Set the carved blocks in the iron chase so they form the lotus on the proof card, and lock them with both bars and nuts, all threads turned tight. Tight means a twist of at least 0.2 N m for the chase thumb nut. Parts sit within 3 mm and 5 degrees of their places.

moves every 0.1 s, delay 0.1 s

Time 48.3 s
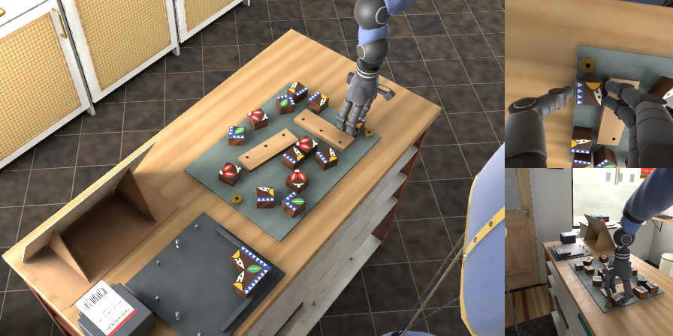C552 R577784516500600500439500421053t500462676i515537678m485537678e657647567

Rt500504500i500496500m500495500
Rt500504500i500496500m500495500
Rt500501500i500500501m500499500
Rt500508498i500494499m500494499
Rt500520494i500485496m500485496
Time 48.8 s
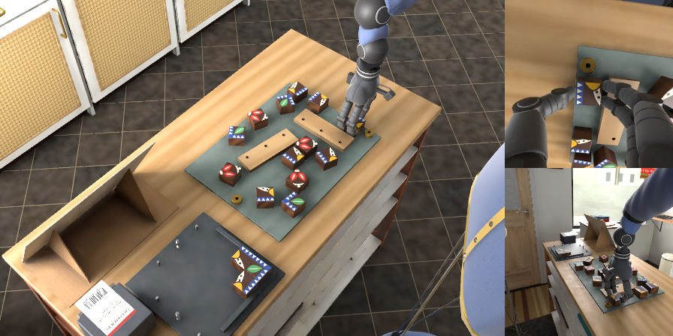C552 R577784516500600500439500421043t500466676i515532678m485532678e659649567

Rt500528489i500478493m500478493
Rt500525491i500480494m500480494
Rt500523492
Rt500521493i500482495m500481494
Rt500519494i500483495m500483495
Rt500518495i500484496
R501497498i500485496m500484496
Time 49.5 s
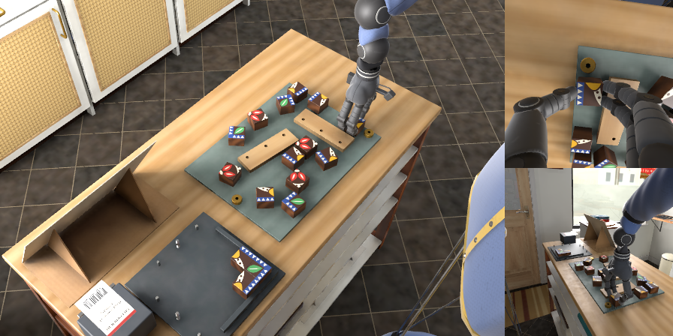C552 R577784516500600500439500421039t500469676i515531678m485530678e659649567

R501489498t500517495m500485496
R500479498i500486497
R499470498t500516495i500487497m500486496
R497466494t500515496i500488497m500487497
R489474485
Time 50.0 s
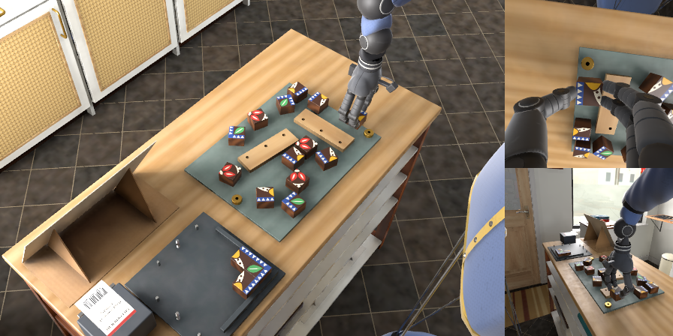C552 R577775516499600500439500421039t500469676i515531678m485530678e662648566

R480486475t500514496m500488497
R470495465i500489497
R464498458t500513496m500489497e432494503
R462498455e428494498
R462497453i500490497e428497494
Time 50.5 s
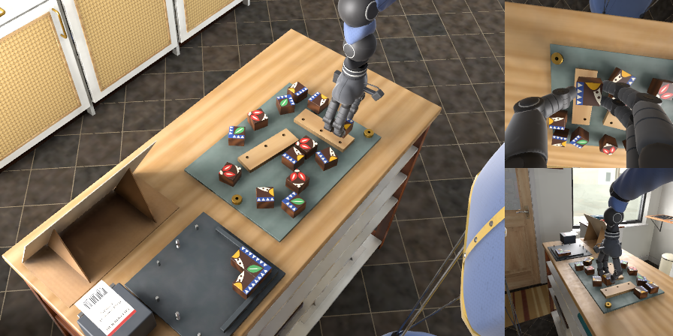C552 R563770500500600500439500421039t500469676i515531678m485530678e639645567

R463498452e429500489
R463498453499501500500e432500486
R463498454e434499482
R462499453
R462499453
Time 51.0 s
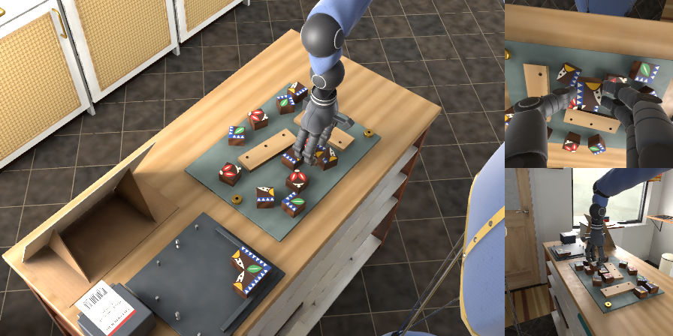C552 R542770475501600500438501422039t500469676i515531678m485530678e598643560

R462498454500501501500e442503473
R462498454e444501470
R462498454e448502469
R462498453e451504467
R463498454e454502466
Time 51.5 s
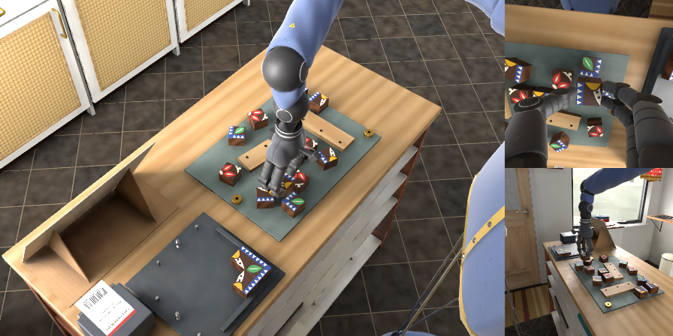C552 R521770451501600501437501422039t500469676i515531678m485530678e564644543

R463498454e457502464
R462498454e460504463
R462499453499501501500e461505460
R463498455
R467498460
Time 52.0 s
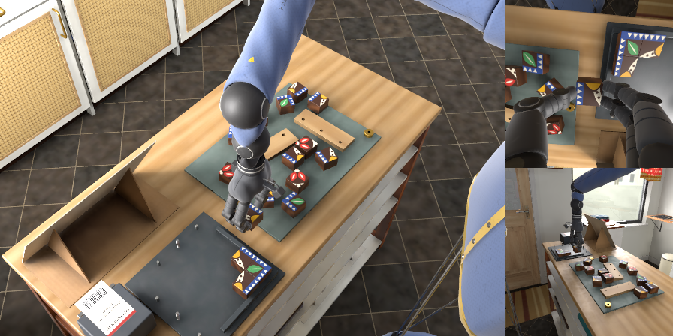C552 R500770426501600500437500423039t500469676i515531678m485530678e539645521

R474501467
R483506478
R491512488
R497509495
R500502498
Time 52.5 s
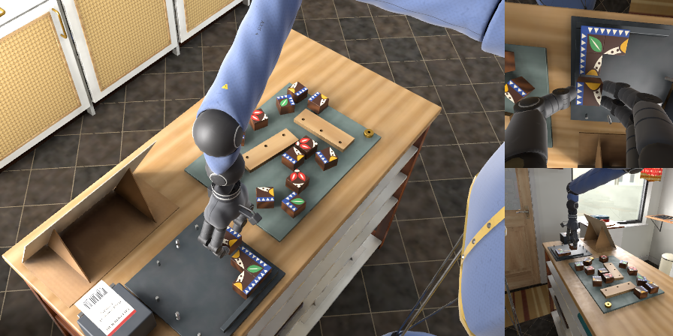C552 R490774414500600500437500423039t500469676i515531678m485530678e528649507

Re495476493
Re494476492
Re494476492
Re494476492
hold
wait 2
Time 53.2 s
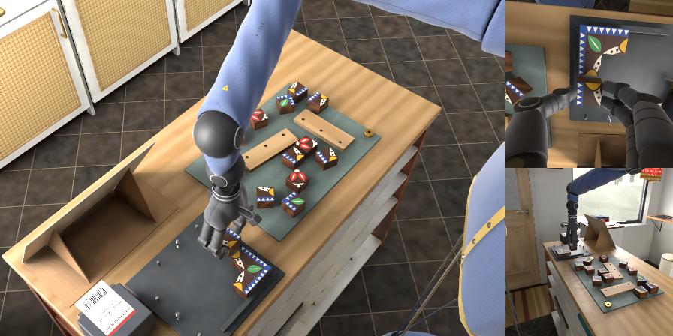C552 R490774414500600500437499423039t500469676i515531678m485530678e528650507

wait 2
R501505499
R500512499
R500517498
R501517498
R501514499
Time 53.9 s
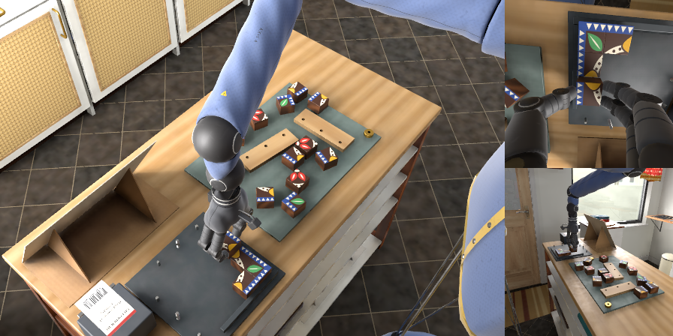C552 R489777414500600500437500423039t500469676i515531678m485530678e527653506

R501510499
R502505499
R504501499
R504499499
R504500499
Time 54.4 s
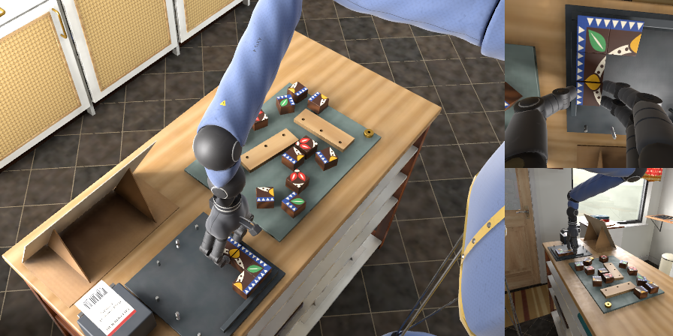C552 R490784414500600500437500423039t500469676i515531678m485530678e528657506

hold
Rt500510497i500492498m500490497
Rt500503499i500497499m500496499
Rt500499500i500501500m500501500
Rt500498500i500502500m500502500
Rt500496500i500503500m500503500
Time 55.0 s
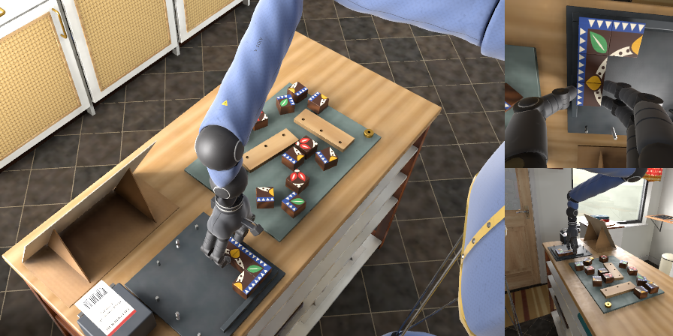C552 R491784414499600500437499423042t500468676i515533678m485532678e528657506

Rt500495500i500503500m500503500
Ri500503500m500503500
hold
Ri500501500
Rt500499500m500501500
hold
Rt500499501
hold
R500497499
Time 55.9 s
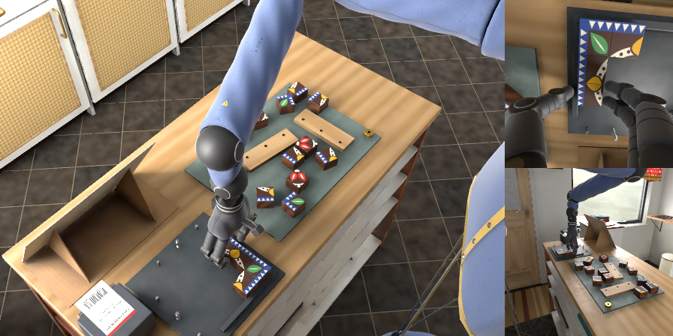C552 R491784414500600500437499423053t500462676i515537678m485537678e528657506

R500489499
R499481499e500486502
R501475504501501500500
R505475511
R509483525500504499500
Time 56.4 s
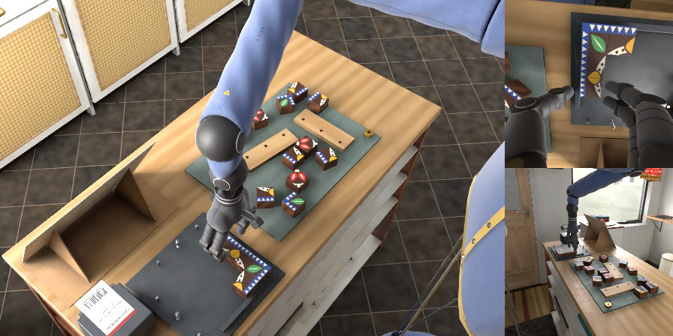C552 R491776415499600500436500423053t500462677i515537678m485537678e528652507

R513493538500506499500
R516498549500507500500e533497539
R517499553500508500500e539496543
R518499555500508500500e542497542
R519499555500508500500e545498541
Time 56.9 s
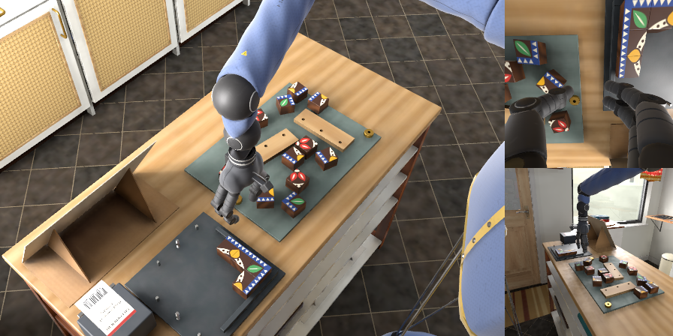C552 R498773439500600500427499431053t500462677i515537678m485537678e543648525

R518499554501508500500e545497538
R518499555501509499500e546500535
R518498555500509499500e548499533
R519500555500508500500e548498530
R519500556501508500500e549497528
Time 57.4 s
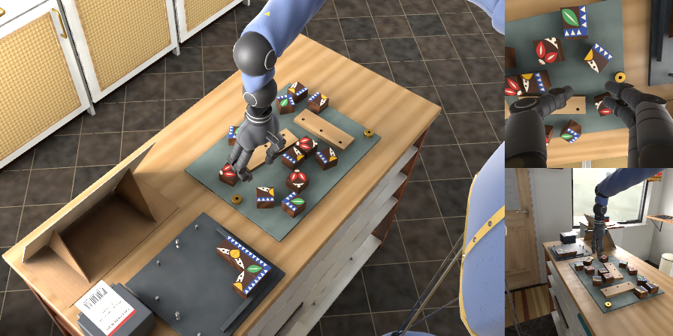C552 R508773470500600499417500444053t500462677i515537678m485537678e567646545

R518498556501509500500e549498525
R517497555500508500500e548498522
R518499554500508500500e549499520
R519499555501508500500
R519499555501508500500
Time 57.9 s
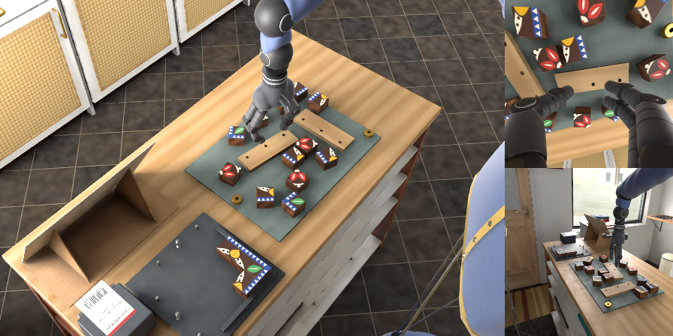C552 R516773497500600499410499456053t500462677i515537678m485537678e594645559

R519499555501509500500
R518498555501509500500e539499510
R516498549501508500500e532497508
R514499541501506500500
R510505528501504500500
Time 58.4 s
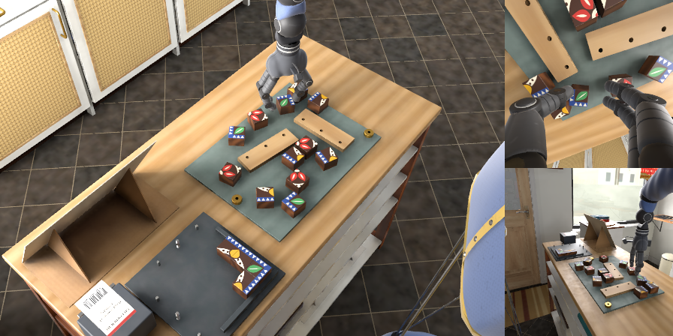C552 R526774529500600500404500471053t500462677i515537678m485537678e617644565

R505509514500502500500
R502508504
R501503501
R501500499501500500500
hold
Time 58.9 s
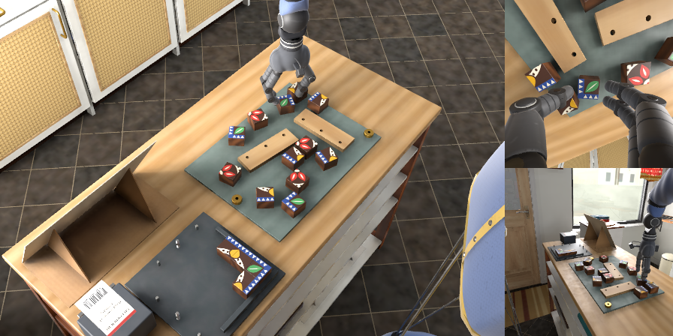C552 R528777536500600500404500474053t500462677i515537678m485537678e622646566

hold
hold
R500507499
R499514499
R500516499
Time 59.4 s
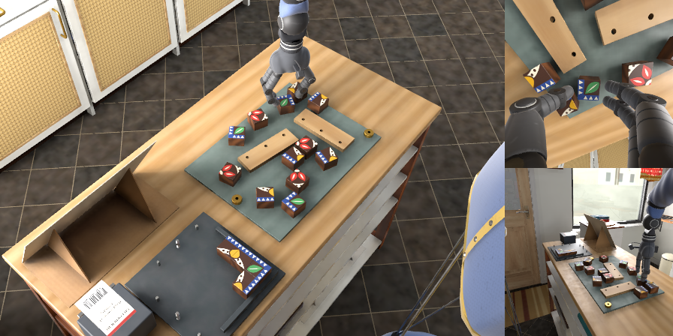C552 R528778535500600500403500474053t500462677i515537678m485537678e621646566

R500513499
R501507499
hold
R501498499
Rt500505500i500496500m500496500
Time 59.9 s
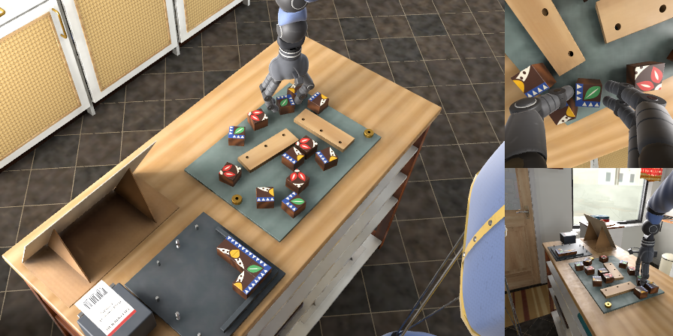C552 R528785535500600500404500474053t500462677i515537678m485537678e619649565

Rt500506500i500495500m500495500
Rt500506500m500495500
Rt500504500i500496500m500495500
Rt500508498i500495499m500495499
Rt500517494i500488497m500488497
Rt500522492i500484495m500484495
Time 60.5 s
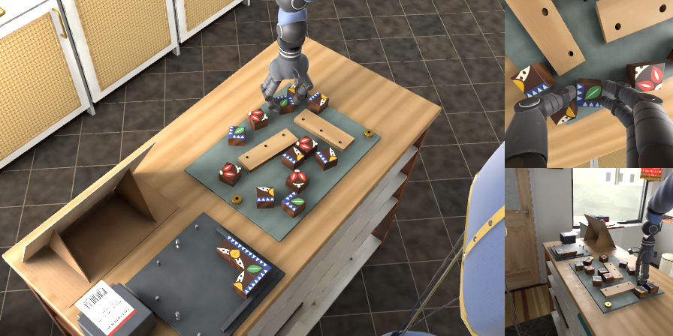C552 R528785536500600500404500474042t500467677i515532678m485532678e620649565

Rt500518494i500486496m500486496
Ri500485496m500485496
Rt500516495m500486496
Ri500486496
R501496498i500487497m500487497
R501488498e500496500
R500479499t500515496e504491501
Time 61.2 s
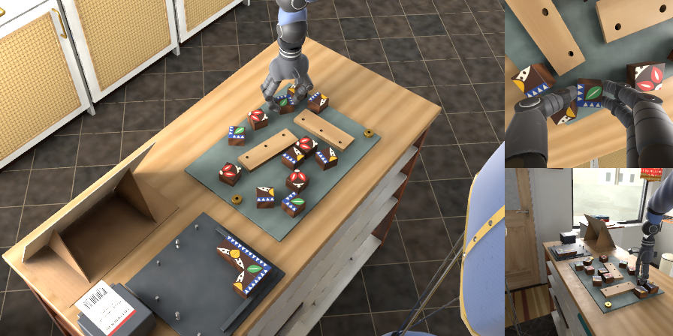C552 R528785536500600500404500474039t500470676i515531678m485531678e620649565

R500469498e505489502
R499465494e505489502
R494472482500498500500i500488497m500488497
R488485470500495499500t500514496
R483494457500493499500i500489497m500489497
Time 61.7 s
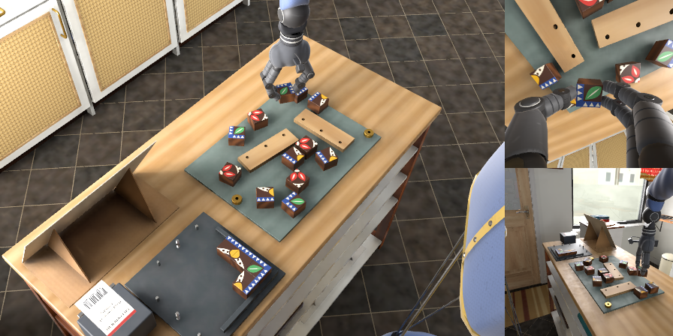C552 R527771532499600500404499473039t500469676i515531678m485531678e621643566

R479497448500493500500t500513496e461500491
R479499444500492500500m500490497e456498489
R478498444500491500500
R478498442500491500500
R478498442500492500500e452503482
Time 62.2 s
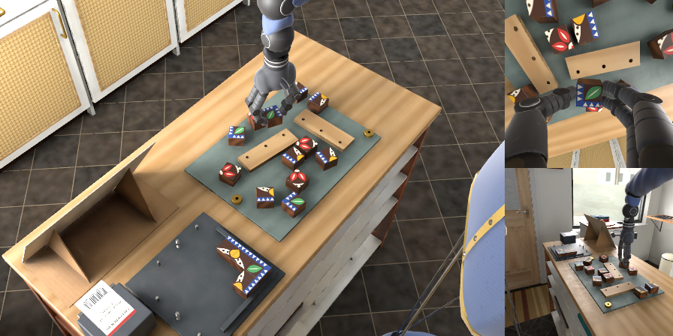C552 R516770506500600500409500459039t500469676i515531678m485531678e599643560

R479498443500492500500e452501480
R478498443499491500500e453502478
R478498444499491500500e454503476
R478499443500492500500e451505472
R478499443500492500500t500514496m500489497e453504469
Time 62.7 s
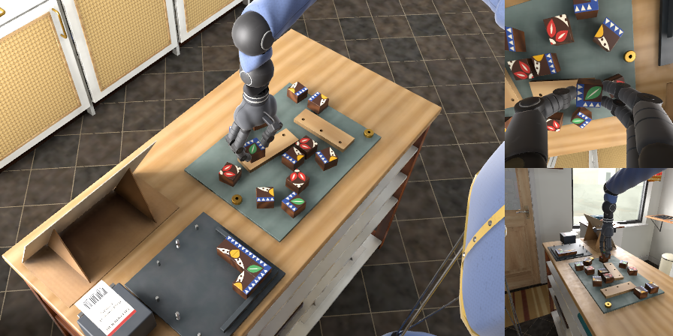C552 R504770476500600500416500445039t500469676i515531678m485531678e572643548

R478498443499491501500e456503469
R478498442499491501500e456504466
R478498443500492500500e456505462
R478498442500492500500e457504459
R478498444500492501500e462503460
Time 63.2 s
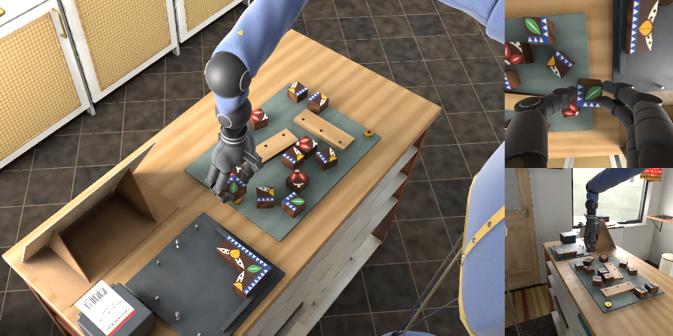C552 R492770445500600500426500433039t500469676i515531678m485531678e546645528

R481499450499492501500
R485500458499494501500
R491506473500496501500
R496512485
R499509494
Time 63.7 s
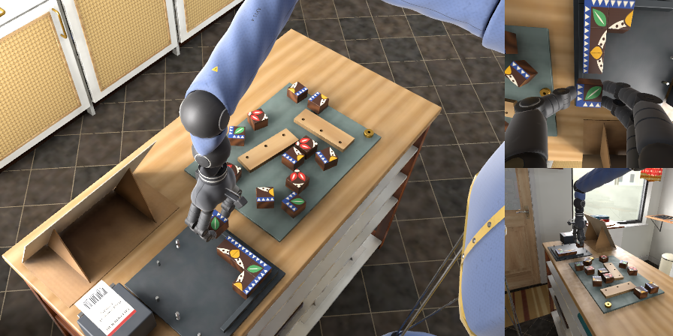C552 R482770423500600500434500425039t500469676i515531678m485531678e530647510

hold
hold
hold
R500499499
hold
hold
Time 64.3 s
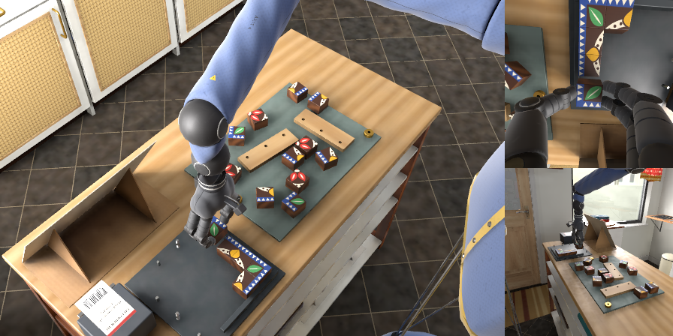C552 R482773421500600500435500424039t500469676i515531678m485531678e529649509

hold
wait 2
R501505499
R500513499500499500500
R500518499e497511495
R500518499
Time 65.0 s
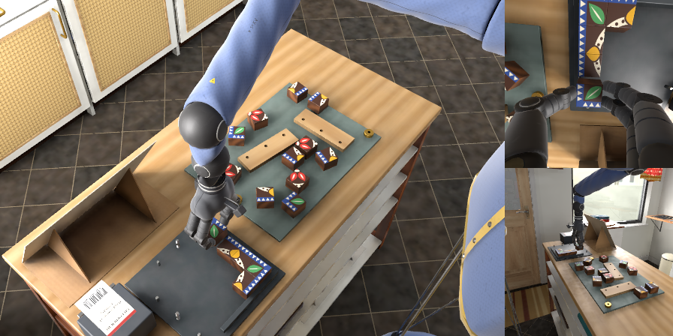C552 R482777421500600500436500424039t500469676i515531678m485531678e529651509

R501515499
R502511499
R502505499
R503501499
R504499499
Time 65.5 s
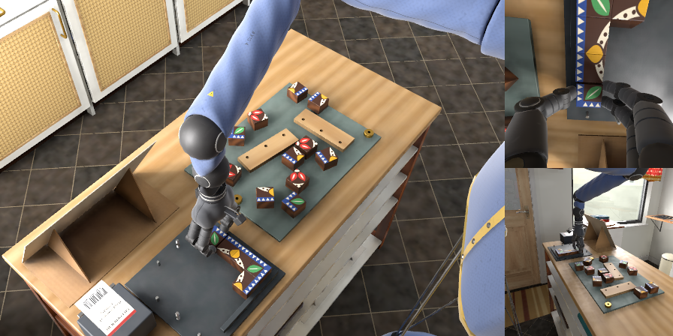C552 R482784421500600500436500423039t500469676i515531678m485531678e529655508

R504499499
hold
R502500499t500510497i500491498m500491498
Rt500503499i500497499m500497499
Rt500499500i500501500m500501500
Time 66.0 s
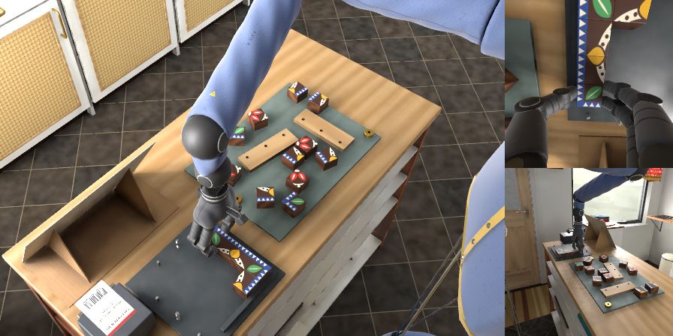C552 R482784421499600500436499423039t500469676i515531678m485531678e529655508

Rt500498500i500502500m500502500
R502499499t500497500i500503500m500503500
Rt500496500i500504500m500503500
Rt500495500i500504500m500504500
Ri500502500m500502500
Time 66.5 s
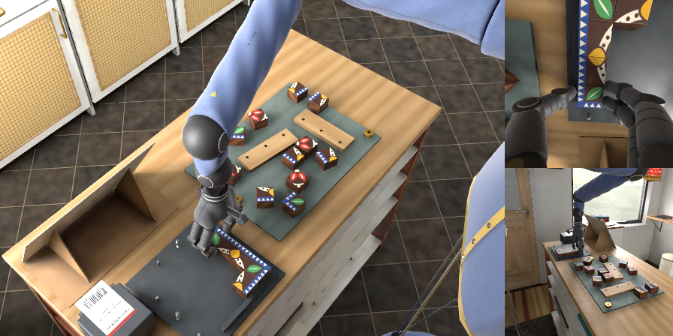C552 R483784421499600500436499423046t500466676i515535678m485535678e529656508

hold
Rt500499500
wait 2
R500489499
R499480500
R500473504
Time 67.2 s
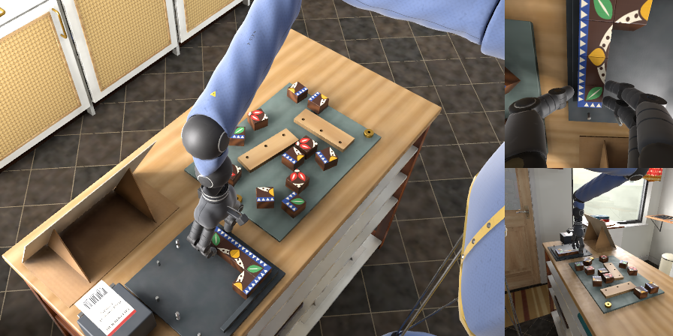C552 R483784421500600500436500423053t500462676i515537678m485537678e529655508

R502473510500499499500e506482509
R504481524500497499500e513483518
R506493538500495500500
R508500550500494500500
R508498556500494500500
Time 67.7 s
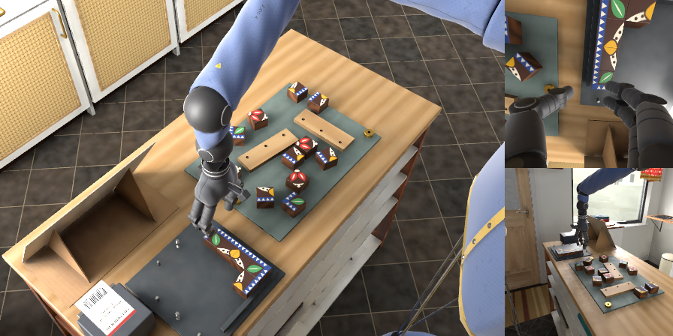C552 R484773431500600500439500421053t500462676i515537678m485537678e535647517

R509499557501494500500e533494534
R509499556501494500500e533492532
R508498552501494500500e532493528
R507500545500495500500e528498524
R504505529500497500500
